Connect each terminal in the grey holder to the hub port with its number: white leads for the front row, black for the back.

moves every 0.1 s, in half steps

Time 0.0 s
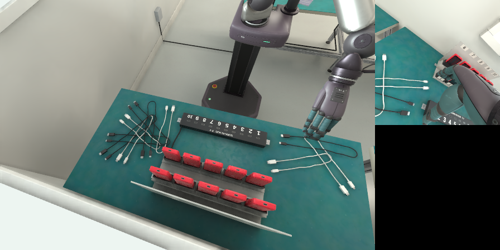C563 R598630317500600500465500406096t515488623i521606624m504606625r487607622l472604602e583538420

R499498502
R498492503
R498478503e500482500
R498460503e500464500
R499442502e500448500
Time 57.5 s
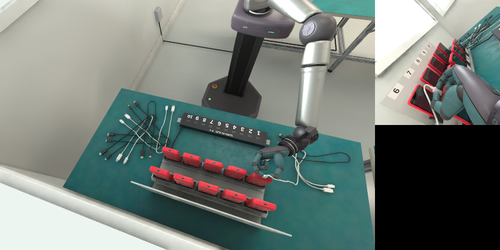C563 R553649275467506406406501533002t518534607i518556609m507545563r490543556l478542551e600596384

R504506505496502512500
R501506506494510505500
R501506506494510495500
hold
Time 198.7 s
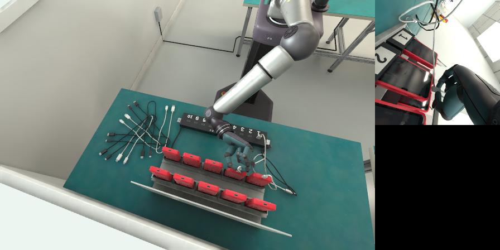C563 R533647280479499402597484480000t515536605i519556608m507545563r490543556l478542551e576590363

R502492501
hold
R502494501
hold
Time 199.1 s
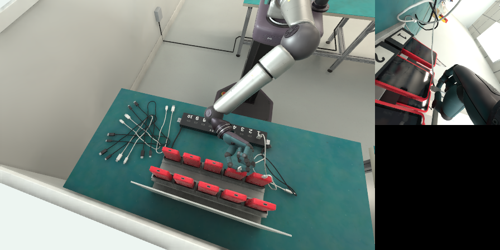C563 R533647280479499402597484480000t516535605i519556608m507545563r490543556l478542551e576589363

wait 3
R500500503
R499504502
hold
R499506502
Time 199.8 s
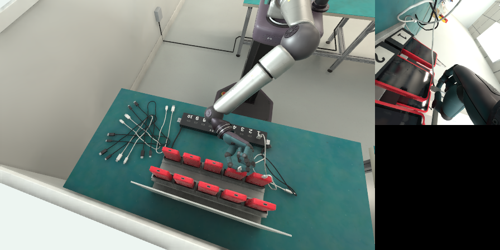C563 R533647280479499402597484480000t516535605i519556608m507545563r490543556l478542551e576590363

R500504503
R500504503
hold
hold
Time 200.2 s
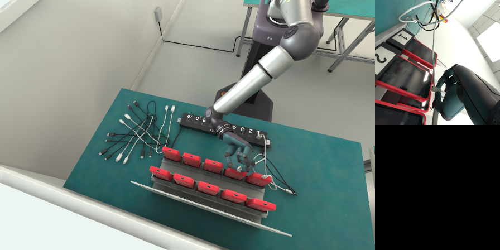C563 R533647280479499402597484480000t515536605i519556608m507545563r490543556l478542551e576590363

hold
R500500503
R500496503
R500494503
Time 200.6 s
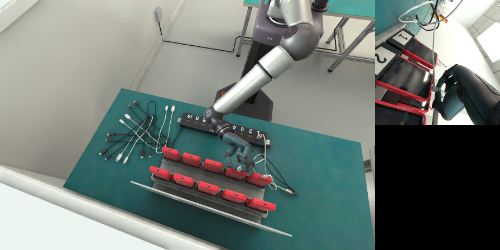C563 R533647280479499402597484480000t515536605i519556608m507545563r490543556l478542551e576590363

hold
R500494503
R499494504
R499498504
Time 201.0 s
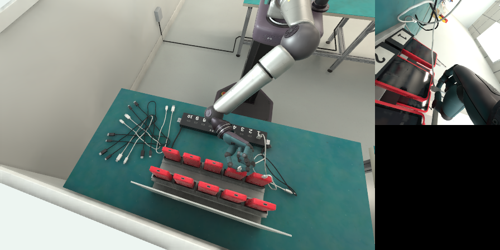C563 R534647280479499402597484480000t516536605i519556608m507545563r490543556l478542551e576589363

R499500504
R499504504
hold
R499504502
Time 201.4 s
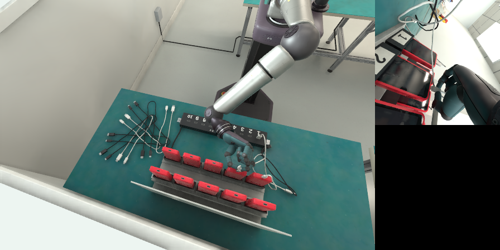C563 R533647280479499402597484480000t516535605i519556608m507545563r490543556l478542551e576590363

R499504502
hold
hold
hold
R500500503
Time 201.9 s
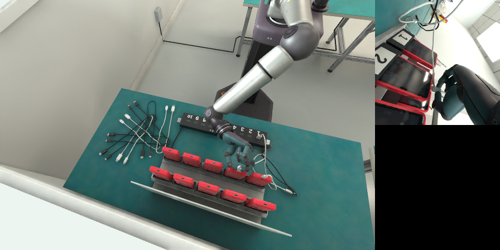C563 R533648280479499402597484480000t515536605i519556608m507545563r490543556l478542551e576590363

R500496503
R500494503
R499492502
R500492500
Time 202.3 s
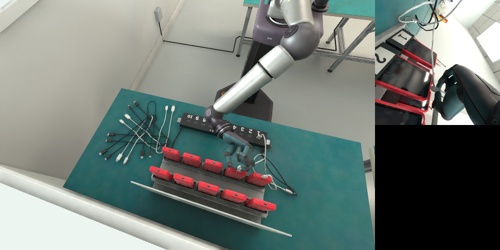C563 R533647280479499402597484480000t516535605i519556608m507545563r490543556l478542551e576590363

R501494496
R501498496
R501502498
R500504500
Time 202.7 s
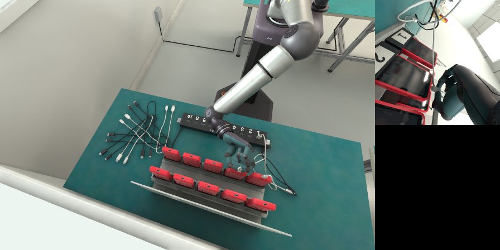C563 R533647279479499402597484480000t516535605i519556608m507545563r490543556l478542551e576590363

R500504503
R500504503
R500504503
hold
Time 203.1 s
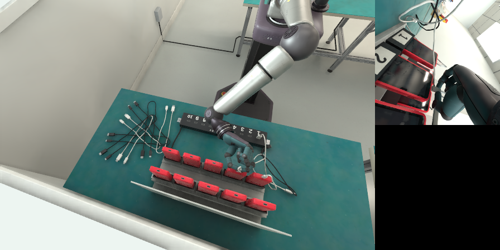C563 R533647279479499402597484480000t515536605i519556608m507545563r490543556l478542551e576590363

hold
hold
R499500502
R499496502
R499494502
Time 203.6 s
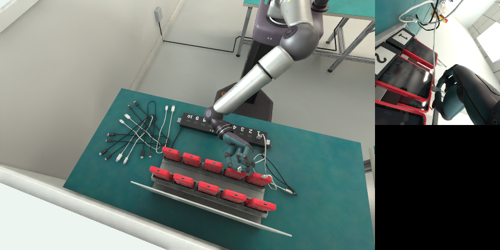C563 R533647279479499402597484480000t515536605i519556608m507545563r490543556l478542551e576590363

hold
R500494500
R501494498
R501496498
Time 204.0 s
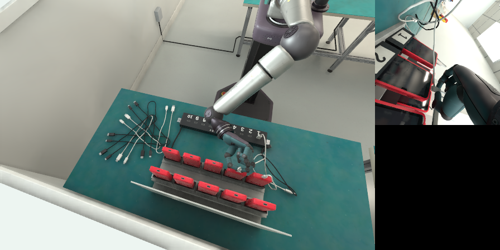C563 R533647279479499402597484480000t516535605i519556608m507545563r490543556l478542551e576590363

R501500498
R500502500
R500504500
R500504503
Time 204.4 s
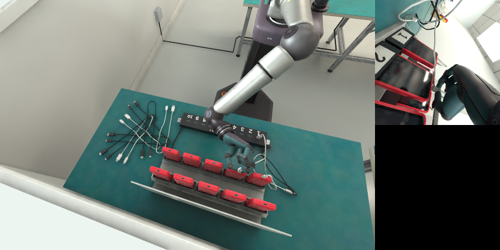C563 R533647279479499402597484480000t516535605i519556608m507545563r490543556l478542551e576590363

R500504503
hold
hold
hold
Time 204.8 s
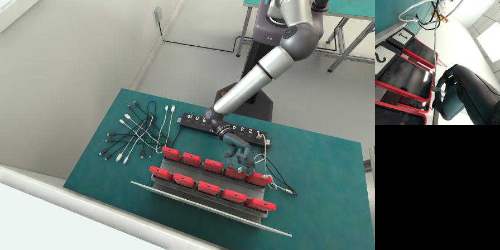C563 R534647279479499402597484480000t515536605i519556608m507545563r490543556l478542551e576590363

R499500502
R499496502
R499494502
R500494503
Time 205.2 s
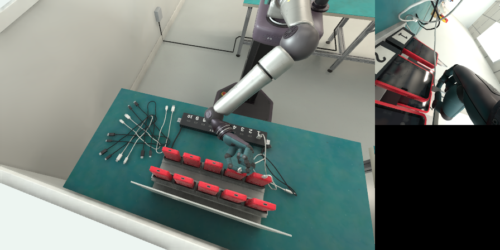C563 R533647279479499402597484480000t516536605i519556608m507545563r490543556l478542551e576590363

R501494506
hold
R501498506
R499500504
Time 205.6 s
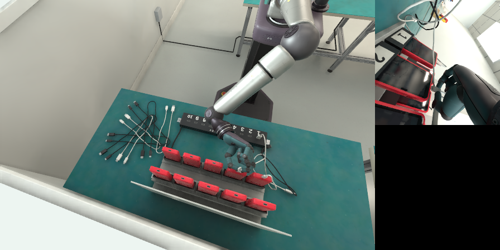C563 R534647279479499402597484480000t516535605i519556608m507545563r490543556l478542551e576590363

R500502503
R499504502
R499504502
R500506503
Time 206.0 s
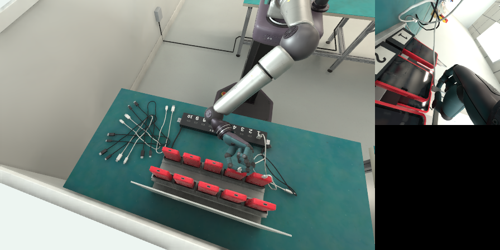C563 R534647279479499402597484480000t516536605i519556608m507545563r490543556l478542551e576590363

R500506503
hold
hold
R499500502
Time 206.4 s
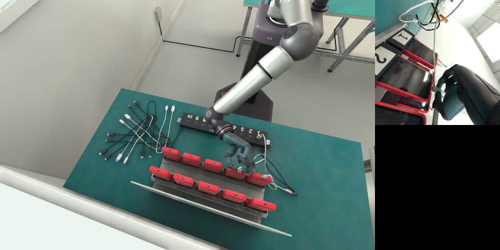C563 R534648279479499402597484480000t515536605i519556608m507545563r490543556l478542551e576590363

R499496502
R499494502
R498492503501500498500
R496492505510500497500
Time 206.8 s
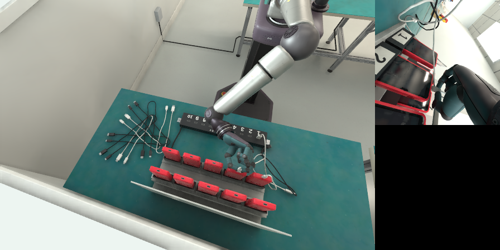C563 R533647279479500402597484480000t516535605i519556608m507545563r490543556l478542551e576590363

R495494504519500494500
R495496504519500494500
R498502503
hold
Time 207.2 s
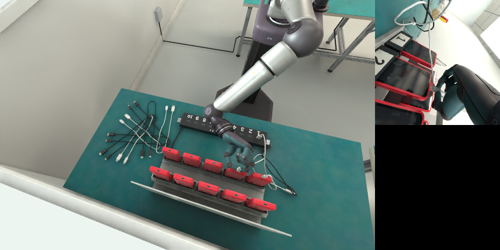C563 R533647280480509403596483478000t516536605i519556608m507545563r490543556l478542551e577587363

R500504503
R499504502
R499504502
R499504502
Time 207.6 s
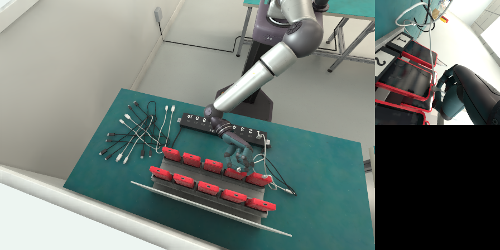C563 R533648279480509403596483478000t516536605i519555608m507545563r490543556l478542551e577587363

hold
hold
hold
hold
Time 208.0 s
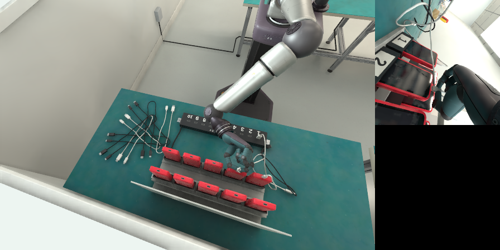C563 R533648279480509403596483478000t516536604i519555608m507545563r490543556l478542551e577587363

hold
R500500503
hold
R500500503500498500500
R500500503500494500500
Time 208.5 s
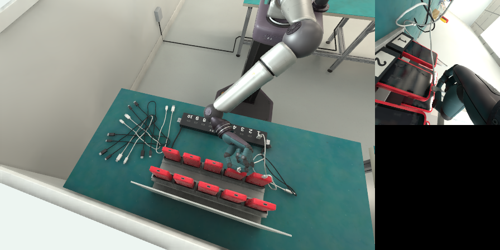C563 R533648279480509402596483479000t516536605i519555608m507545563r490543556l478542551e577587363

hold
R500500500500504500500
R500500500500510500500
R500500500500502500500
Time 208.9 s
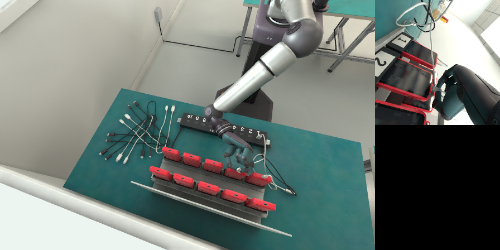C563 R533648279479510403596483477000t516536605i519556609m507545563r490543556l478542551e577587363

R499500502500494500500
R500500500500500500500
R502500501500506500500
R502500501500502500500
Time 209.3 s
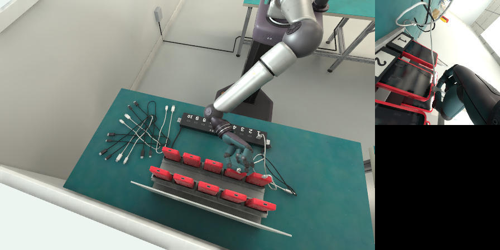C563 R533648279479510403596483477000t515536605i519556609m507545563r490543556l478542551e577587363

R500500500500494500500
R500500500500500500500
R500500500500506500500
R502500501500500500500
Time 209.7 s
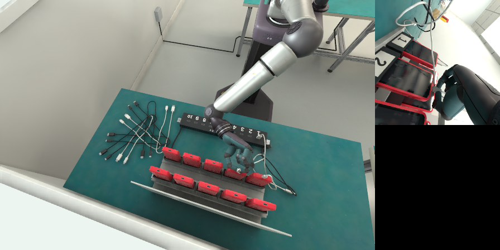C563 R533648279478510403596483477000t515536605i519556609m507545563r490543556l478542551e577587363

R500500503498492499500
R499500504498494499500
R499502504498500499500
R500502503499504502500
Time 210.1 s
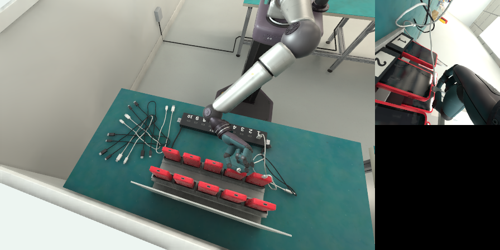C563 R533648279481510402596483479000t515536605i519556609m507545563r490543556l478542551e576588363

hold
hold
hold
hold
hold
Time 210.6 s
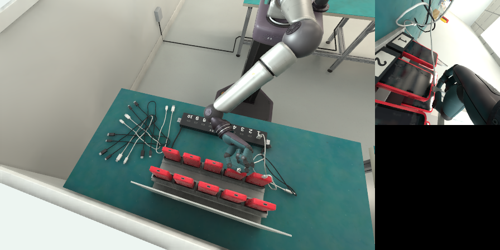C563 R533648279480509403596484478000t515536605i519556609m507545563r490543556l478542551e576587363

R499502502498494496500
R499504502499492494500
R499504502502502497500
R500504500504512501500
